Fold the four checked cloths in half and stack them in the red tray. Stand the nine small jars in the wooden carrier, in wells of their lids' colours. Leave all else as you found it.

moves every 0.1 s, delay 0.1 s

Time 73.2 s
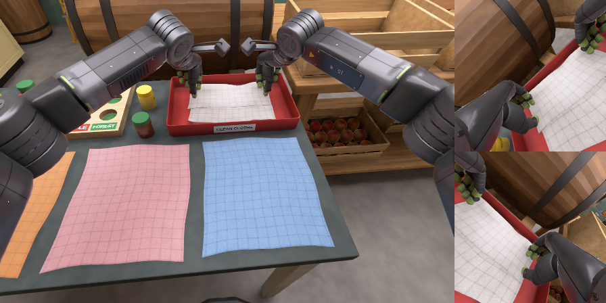C551 R528602391500600498479501598023t515528624i521566625m504566626r487566622l472568610e582557305 L477601387500600500494500400023t515472624i521434626m504434625r488434622l472432610e425561302 E497542

R499504498 L499505499
R499501499
hold
L500499498
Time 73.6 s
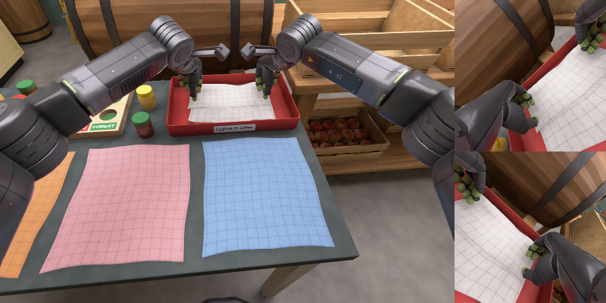C551 R528604391500600498479502598023t515528624i521566625m504566626r487566622l472568610e582558305 L477603387500600500494500400023t515472624i521434626m504434625r488434622l472432610e425561302 E497542

hold
hold
R500502498 L500502498
R499504497501500500500 L500505498
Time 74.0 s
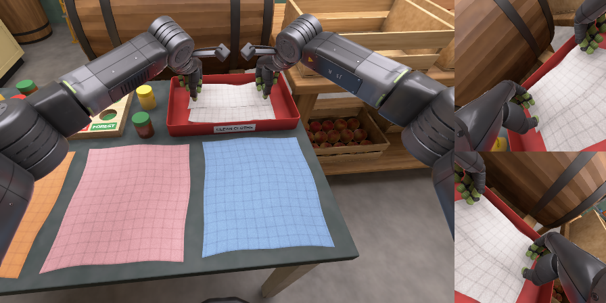C551 R528604391500600498479501598023t515528624i521566625m504566626r487566622l472568610e582558305 L477603387500600500494500400023t515472624i521434626m504434625r488434622l472432610e425562302 E497542

R499506497 L499507497
R499506498 L499506497
R500505498 L499505497
R500504498501500500500 L500505498
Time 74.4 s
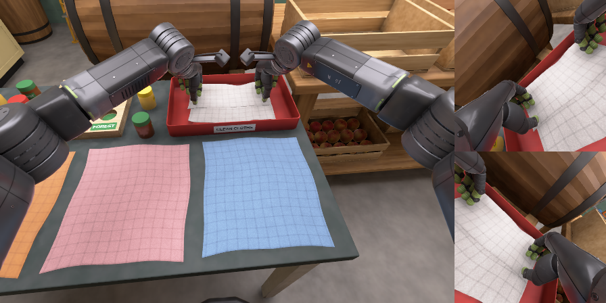C551 R527606391500600499479501598023t515528624i521566625m504566626r487566622l472568610e582559305 L477606387500600500493500400023t515472624i521434626m504434625r488434622l472432610e425563301 E497542

R500502498 L500504498
R500502498 L500502498
R500501497 L500500497
R500501495 L500500495
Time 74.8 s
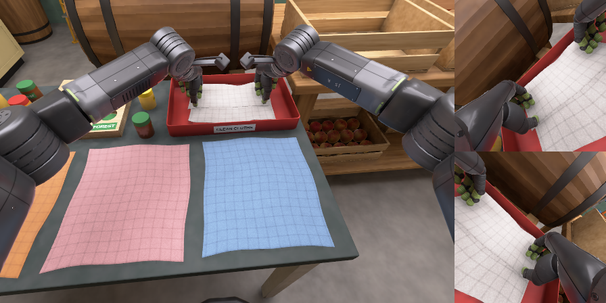C551 R527607390500600500479500598023t515528624i521566625m504566626r487566622l472568610e583560305 L477608386500600500494500400023t515472624i521434626m504434625r488434622l472432610e424564301 E497542

R500501492 L500500493
R501500490 L500500492
R501500489 L501500491
R501501489m499499499 L501500491
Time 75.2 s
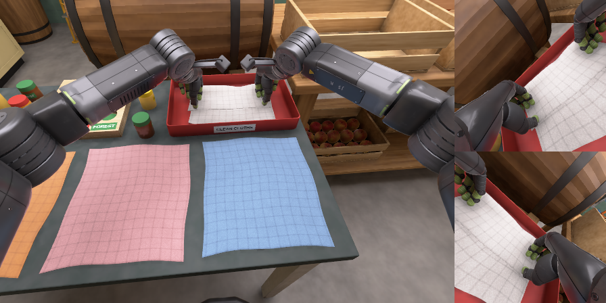C551 R528607387500600500479500598022t515528624i521566625m504566625r487566622l472568610e586560304 L478608384500600500494500400023t515472624i521434626m504434625r488434622l472432610e422565301 E497542

R501501489 L501500491
R500500490t500499500 L500500491
R500500491 L500500492
R500500493t500498500 L500500494
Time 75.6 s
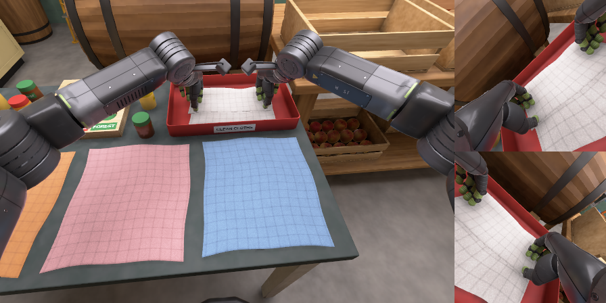C551 R528608384500600500479500598021t515529624i521566625m503565625r487566622l472568610e588560303 L478608381500600500494500400023t515472624i521434626m504434625r488434622l472432610e421565300 E497542

Rm501501501
Rt500498501 Lm500499500
Rt500498501
Lt501501501
hold
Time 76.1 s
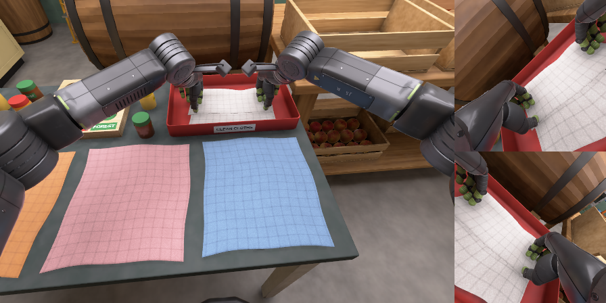C551 R528608383500600500479500598022t515528624i521566625m504566625r487566622l472568610e589560303 L478608380500600500494500400023t515472625i521434626m504434625r488434622l472432610e420565300 E497542

Rt500497500 Li500501499
R499500501 L499500501
R499500503 L499500503t500502500
R499500506 L499500505i500500501
R499500507m499501500 L499500507i500499501
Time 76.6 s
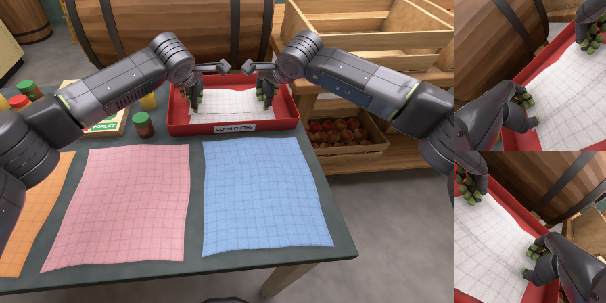C551 R528608385500600500479500598024t515526624i521566625m504565625r487566622l472568610e588560303 L478608381500600499493499400024t515473625i521435625m504434625r488434622l472432610e421565301 E497542

R499500507t501500500 L499500507
R499498506 L499498506t500499499
R500496504t500501500r500499500l500499500 L499495503501500500500
R500493501t500506499i500498500m501499500r500495500l500495500 L499492501
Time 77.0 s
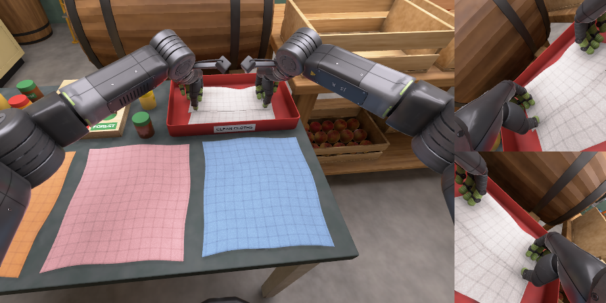C551 R528607387500600500479500598024t515526624i521566625m503566625r487566622l472568610e586560304 L478607384499600499493499400024t515473624i521434626m504434625r488434622l472432610e422565301 E497542

R500491499t500511498i500495499m501498500 L500491500
R499490499t500501500i501500500m501500500r500502499l500502500 L500491499
R499492499t500497501 L500493498m500501500e501494501
Rr500504500
